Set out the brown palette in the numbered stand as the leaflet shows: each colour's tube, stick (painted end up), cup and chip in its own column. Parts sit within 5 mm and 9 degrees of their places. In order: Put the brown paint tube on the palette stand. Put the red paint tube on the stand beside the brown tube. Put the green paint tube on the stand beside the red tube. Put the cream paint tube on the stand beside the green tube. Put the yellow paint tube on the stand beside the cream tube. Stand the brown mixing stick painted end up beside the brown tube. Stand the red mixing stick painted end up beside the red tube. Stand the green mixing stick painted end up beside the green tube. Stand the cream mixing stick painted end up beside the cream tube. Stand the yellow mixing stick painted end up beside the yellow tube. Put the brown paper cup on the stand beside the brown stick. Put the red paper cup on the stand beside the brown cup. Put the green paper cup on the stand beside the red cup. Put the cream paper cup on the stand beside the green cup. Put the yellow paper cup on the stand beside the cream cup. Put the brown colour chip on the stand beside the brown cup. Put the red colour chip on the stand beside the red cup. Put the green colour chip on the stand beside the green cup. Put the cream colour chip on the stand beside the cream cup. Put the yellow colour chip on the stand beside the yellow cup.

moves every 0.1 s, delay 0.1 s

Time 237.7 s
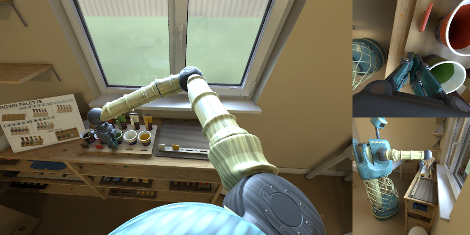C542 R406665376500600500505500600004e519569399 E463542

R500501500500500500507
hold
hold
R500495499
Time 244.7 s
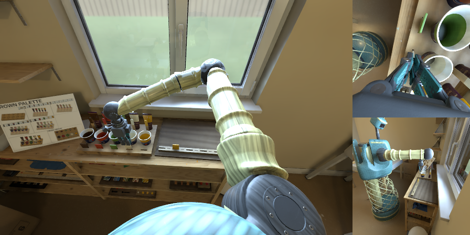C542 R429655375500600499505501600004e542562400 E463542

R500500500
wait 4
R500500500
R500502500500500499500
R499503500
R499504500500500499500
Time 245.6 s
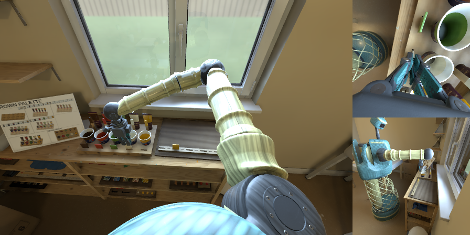C542 R429656375501600499504501600004e542562401 E463542

R499504500
R500504500e498506500
R500505500
R500505500
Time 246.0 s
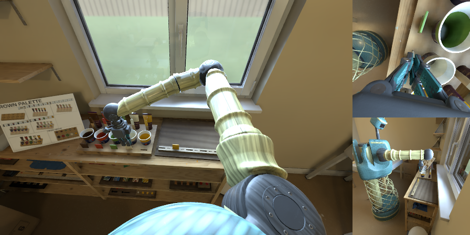C542 R429657375501600499504501600004e541563401 E463542

R500505500
R500506499
R500506499
R500505500
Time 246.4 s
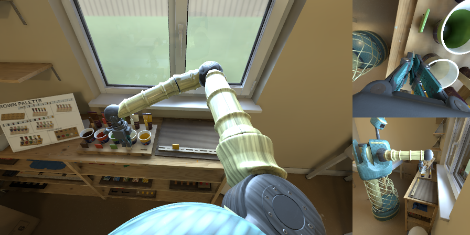C542 R429660375501600499505501600004e540564401 E463542

R500505500
R500505499
R500506499
R499505500
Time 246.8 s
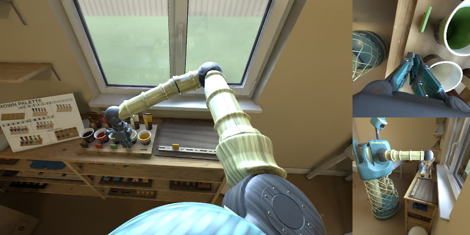C542 R429662375501600499505501600004e540565401 E463542

R499504500
hold
hold
R500500500
hold
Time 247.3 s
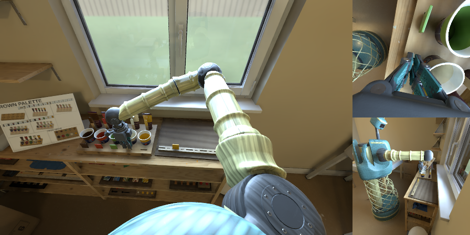C542 R429663375501600499505501600004e540566401 E463542

hold
hold
R499500500500500500510
R499500500500500500507
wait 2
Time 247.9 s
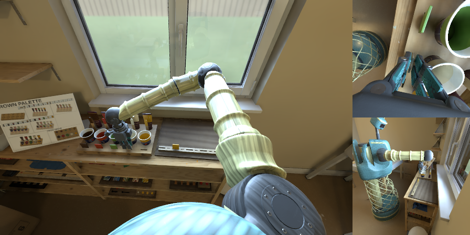C542 R429663375501600499504501600016e540566401 E463542

R500497499
R500490499
R502480500
R504468500
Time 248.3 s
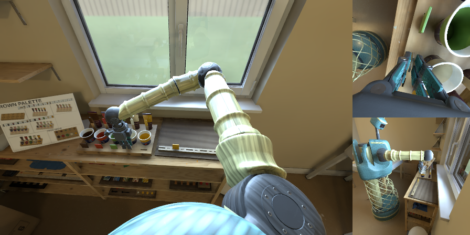C542 R429661375501600499505501600013e540565401 E463542

R511462499
R523463500
R535471501500500499509e540489497
R545482501500501500500e547496495
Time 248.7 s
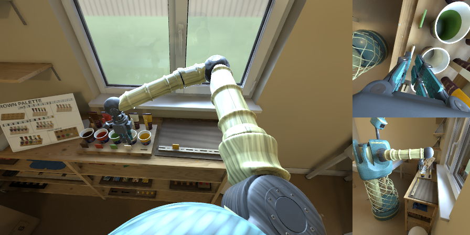C542 R434647375501600500504500600013e548557400 E463542

R550493501e554502494
R551500500
R551503500500501499500
R551504501
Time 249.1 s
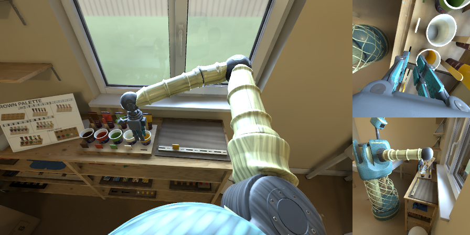C542 R455642376500600500505500600022e570557397 E463542

R552505501
R552506501500501500500
R551508500e556515478
R550510500500501500500
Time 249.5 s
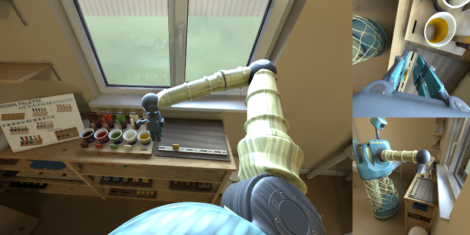C542 R477644376500600500507500600022e594560390 E463542

R546513500
R537516501
R526517500
R514515500
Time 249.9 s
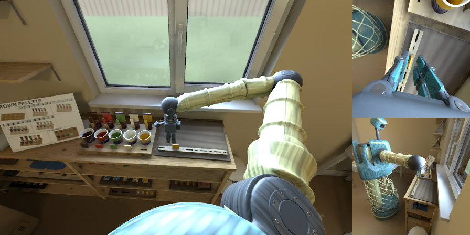C542 R496650377499600500508500600022e615567380 E463542

R505512500
R501508500
R500504499
hold
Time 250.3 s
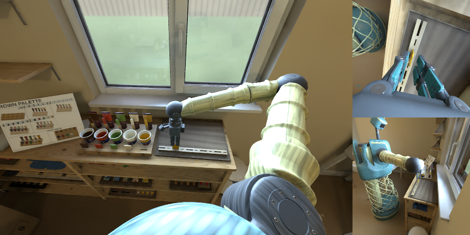C542 R501655377500600500508500600022e618569378 E463542

hold
hold
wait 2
R500505500500500500494e496495502
R500511500e495495503
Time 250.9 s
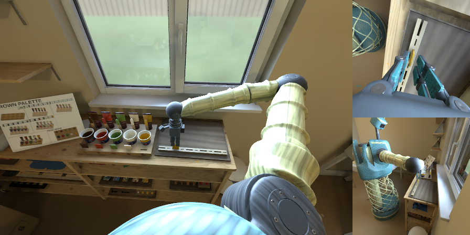C542 R501656377500600500508500600022e618569378 E463542

R499514500500501500500e495502503
R499515500e495504503
R500511500e496502502
R500506500e497501501
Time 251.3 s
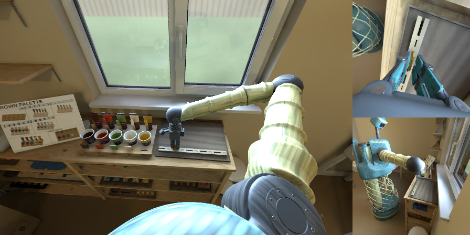C542 R500664377500600500509500600016e616570379 E463542

R500503499e499501500
Re499501500
hold
R500499500500500500484
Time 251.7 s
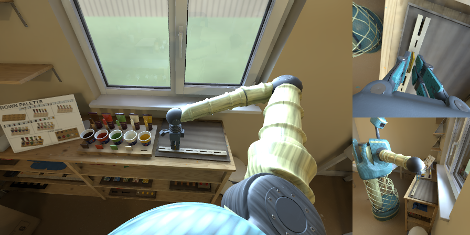C542 R501665377500600500508500600016e615571380 E463542

hold
hold
hold
hold
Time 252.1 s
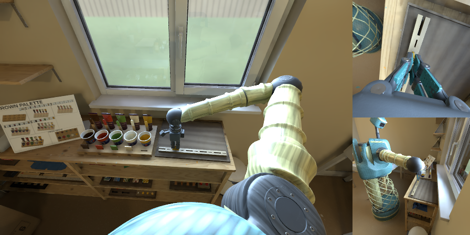C542 R501666377500600500508500600004e616571380 E463542

hold
R499492499
R499484499
R496476499
R490472499
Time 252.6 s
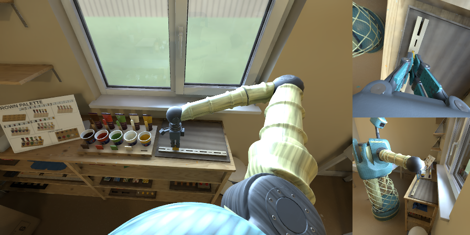C542 R500661377500600500508500600004e616571379 E463542

R476474499
R461479498500499499500
R450485497e449487527
R446490496500498500500
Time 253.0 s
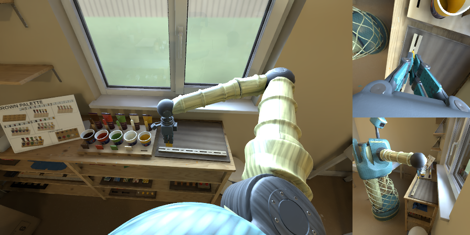C542 R491652377500600500508500600004e607565384 E463542

R446494496
R445496497500498501500
R447501496e446496517
R452505496501499501500
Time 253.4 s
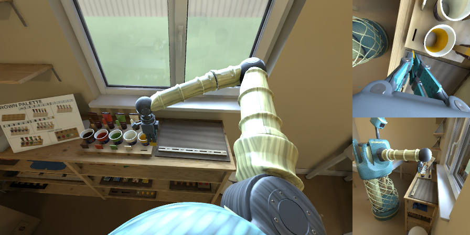C542 R465648375501600500505500600004e582559394 E463542

R467511497
R482515499
R493515500
R499512500
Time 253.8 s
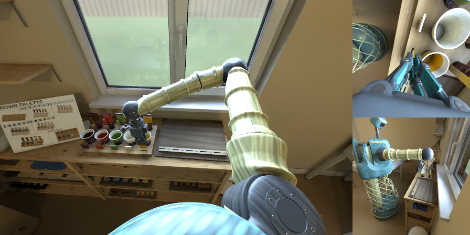C542 R452653374501600500505500600004e565560399 E463542

R500508499
R500505499
hold
R500501500
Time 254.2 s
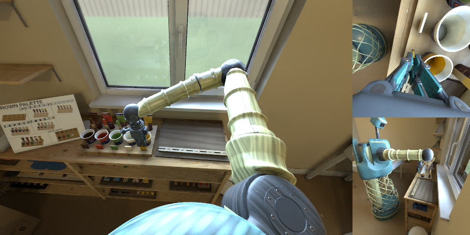C542 R452657374500600500505500600004e564562399 E463542

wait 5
R500500500
R500502500
R500503500
R500504500
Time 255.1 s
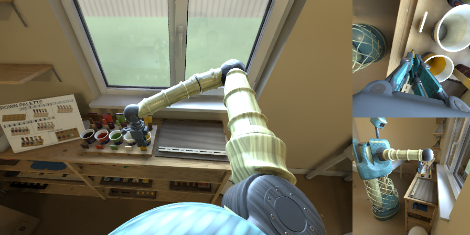C542 R452657374500600500505500600004e564562399 E463542

R500504500
R500504499
R499505499
R499505499
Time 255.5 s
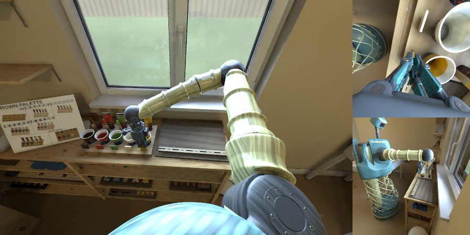C542 R452659374500600500505500600004e564563399 E463542

R500505500
R500505500
R500506500
R500506500
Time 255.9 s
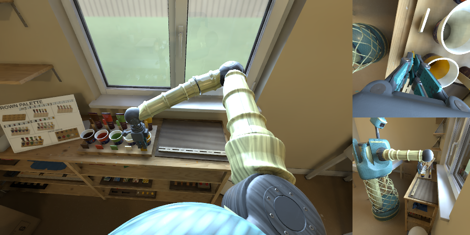C542 R452662374500600500505500600004e563564399 E463542

R500506499
R500505499
R500505500
R499505500
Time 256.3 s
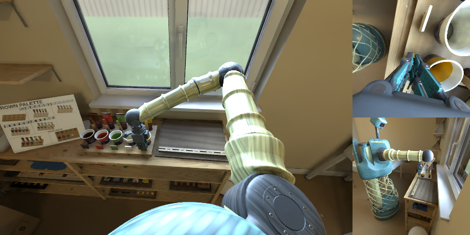C542 R452664374500600501505499600004e562565399 E463542

R499504499
hold
R500500500
hold
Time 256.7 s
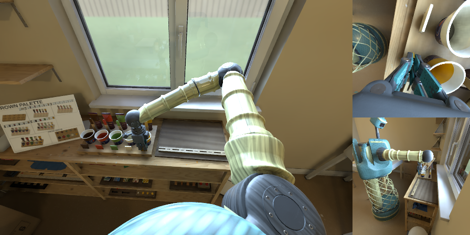C542 R452665374500600501505499600004e562565400 E463542

hold
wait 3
R500500499500500500510
R500500499500500500507
hold
